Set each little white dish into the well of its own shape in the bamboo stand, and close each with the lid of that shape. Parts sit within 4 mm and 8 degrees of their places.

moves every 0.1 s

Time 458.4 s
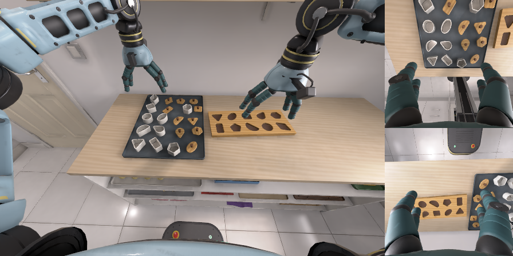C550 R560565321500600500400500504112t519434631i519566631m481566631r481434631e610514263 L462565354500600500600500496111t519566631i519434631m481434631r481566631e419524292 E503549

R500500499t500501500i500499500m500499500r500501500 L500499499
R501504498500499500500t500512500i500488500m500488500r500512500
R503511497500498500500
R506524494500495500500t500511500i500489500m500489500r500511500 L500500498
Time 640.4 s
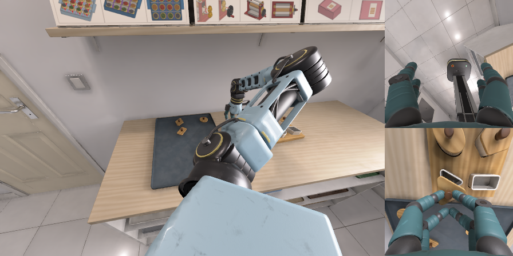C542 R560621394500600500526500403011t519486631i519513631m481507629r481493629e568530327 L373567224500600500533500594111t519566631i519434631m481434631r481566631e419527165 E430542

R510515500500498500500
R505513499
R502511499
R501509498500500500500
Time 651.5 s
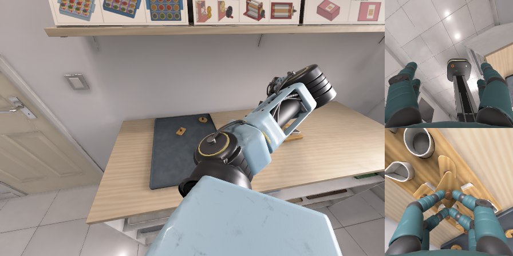C542 R604617390501600500449501414010t519487631i519513631m481506628r481494628e576537325 L373568224501600500533500594111t519566631i519434631m481434631r481566631e422526165 E430542

B459478501
B451474501
B447472501
B447472501
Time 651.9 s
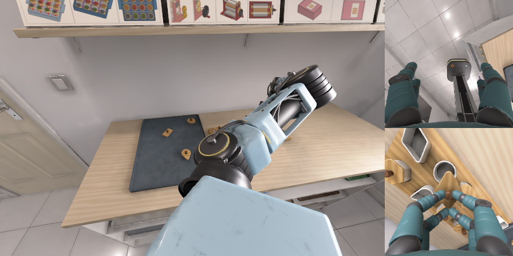C542 R603618390500600500449500414010t519487631i519513631m481506628r481494628e573538324 L373567224500600500533500594111t519566631i519434631m481434631r481566631e419526164 E430542

B451473501
B457477501
B466482501
B477488500
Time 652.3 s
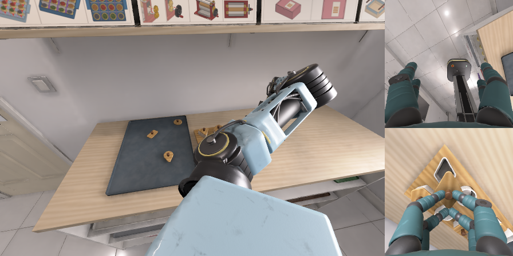C542 R602618390500600500449500414010t519487631i519513631m481506628r481494628e572537323 L372567223500600500533500594111t519566631i519434631m481434631r481566631e418527164 E430542

B490494500
hold
hold
hold
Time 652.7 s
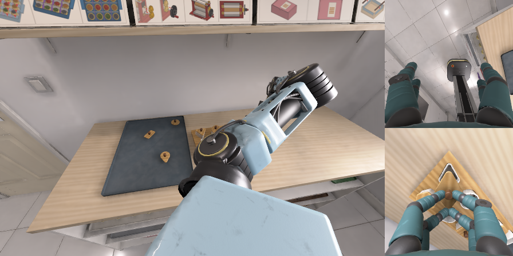C542 R603618390500600500449500414010t519487631i519513631m481506628r481494628e573537324 L372568223500600500533500594111t519566631i519434631m481434631r481566631e419527164 E430542

hold
hold
hold
hold
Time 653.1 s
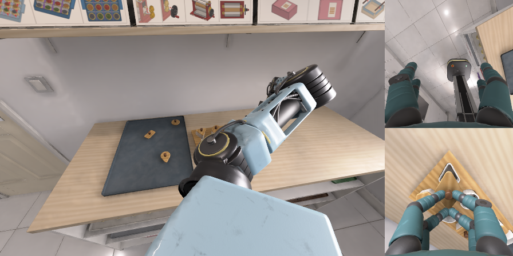C542 R603618390500600500449500414010t519487631i519513631m481506628r481494628e573537324 L373567224500600500533500594111t519566631i519434631m481434631r481566631e419527164 E430542

hold
R504503496
R510509493500500501500
R512516492
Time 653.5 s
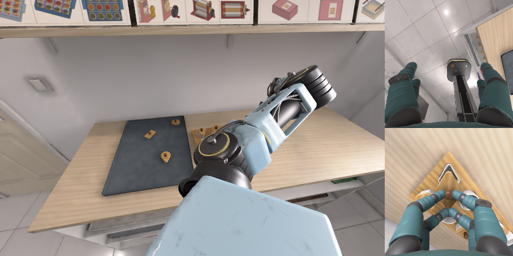C542 R604619389500600500449500414010t519487631i519513631m481506628r481494628e574538324 L373568224500600500533500594111t519566631i519434631m481434631r481566631e419527165 E430542

R510520493500499501500
R506518495
R503514497
R501510499500500500500
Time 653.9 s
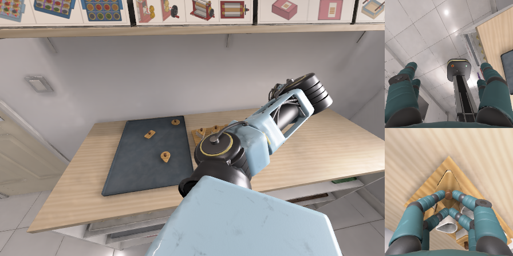C542 R606625388499600500450499414010t519487631i519513631m481506628r481494628e574543324 L373568224500600500533500594111t519566631i519434631m481434631r481566631e419527165 E430542

R500508499
R500507499
R501505499
R501503498
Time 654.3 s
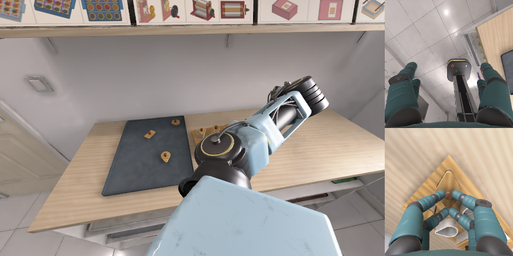C542 R607628388499600500449499414009t519487631i519513631m481506628r481494628e575544325 L373568224500600500533500594111t519566631i519434631m481434631r481566631e419527165 E430542

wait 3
Rt500507497i500487495m500494498r500506498
Rt500502499i500496498m500498499r500502499
Rt500499500i500501500m500501500r500499500
Rt500497500i500503500m500503500r500497500
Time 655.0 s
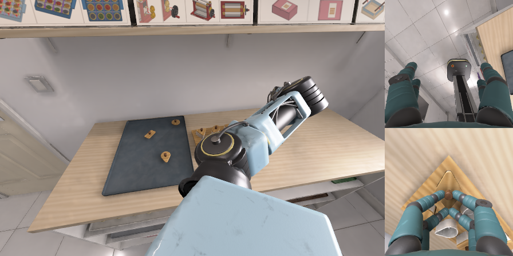C542 R607628388499600500449499414012t519486631i519514631m481507628r481493628e575545325 L373568224500600500533500594111t519566631i519434631m481434631r481566631e419527165 E430542

Rt500495500i500505500m500505500r500495500
R500500499t500493500i500507500m500509501r500491501
Rt500495500i500505500m500510502r500491502
Rt500498500m500509502r500492502
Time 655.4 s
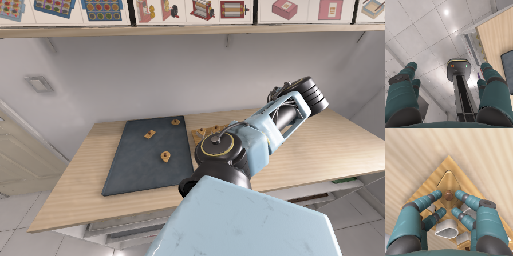C542 R606629388499600500449499414024t519479631i519520631m481514629r481486629e574545325 L373568224500600500533500594111t519566631i519434631m481434631r481566631e419527165 E430542

hold
Rr500496501e502503497
Rm500502501e505507495
R501497499
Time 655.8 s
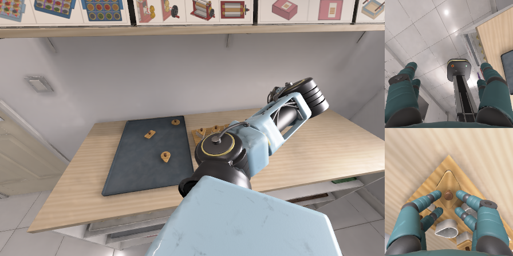C542 R606629388499600500449499414025t519479631i519521631m481520631r481480631e575545324 L373568224500600500533500594111t519566631i519434631m481434631r481566631e419527165 E430542

R501490499
R497483499
R485479499500501500500
R470479500500502500500
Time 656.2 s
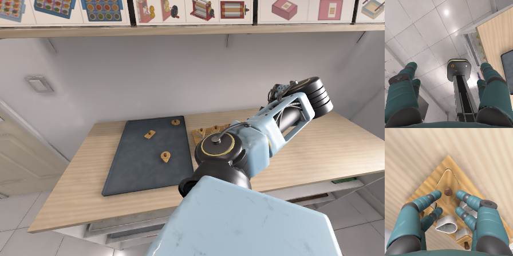C542 R605624388499600500449499414025t519479631i519521631m481521631r481480631e576543323 L372568224500600500533500594111t519566631i519434631m481434631r481566631e419527164 E430542

R453485501500504500500
R441491501500505501500
R433496501500505501500
R430498501500505501500e488478502
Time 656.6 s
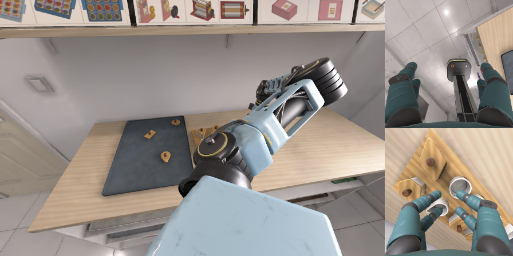C542 R587620389500600500445500417025t519479631i519521631m481521631r481480631e573532321 L373568224500600500533500594111t519566631i519434631m481434631r481566631e419527165 E430542

R429499501500505501500
R429500501500505501500
R430500502500505501500
R429500502500505501500
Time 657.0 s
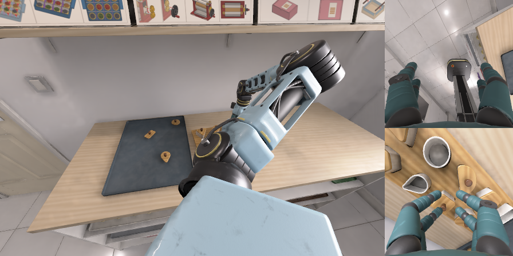C542 R564620390500600500440500420025t519479631i519521631m481521631r481480631e568525324 L373568224500600500533500594111t519566631i519434631m481434631r481566631e419527165 E430542

R429500502500505501500e481493516
R430500501500505501500
R430500501500505501500
R430500501500505501500
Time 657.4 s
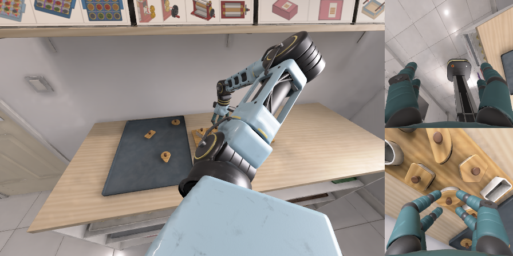C542 R540620391500600500435500424025t519479631i519521631m481521631r481480631e560523330 L373568224500600500533500594111t519566631i519434631m481434631r481566631e419527164 E430542

R430500501500505501500
R430500502500505501500
R431499502500505501500e478513523
R431499501500505501500e478518523
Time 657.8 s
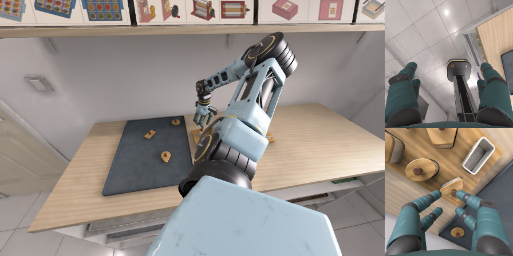C542 R516620391501600500431500428025t519479631i519521631m481521631r481480631e552525337 L373568224500600500533500594111t519566631i519434631m481434631r481566631e420527164 E430542

R431499501500505501500e478523524
R431499502500505501500
R430499502500505501500
R430500501501505501500
